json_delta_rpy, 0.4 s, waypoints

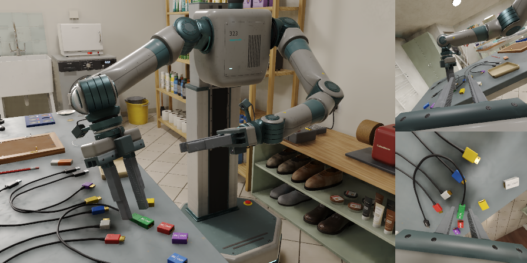R 623 -629 30, 30 16 -94, -47 88 0, 40. L 533 -454 111, -4 -100 -4, -95 5 -31, 40. Camera 1269 -809 418, -84 44 -31, 46 89 -1

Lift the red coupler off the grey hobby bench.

{"right": {"position": {"x": 41.7, "y": 27.1, "z": 23.7}, "rotation": {"roll": 0.1, "pitch": 0.0, "yaw": 7.7}}, "left": {"position": {"x": 52.3, "y": 21.3, "z": 7.0}, "rotation": {"roll": 8.9, "pitch": -0.6, "yaw": 3.0}}}
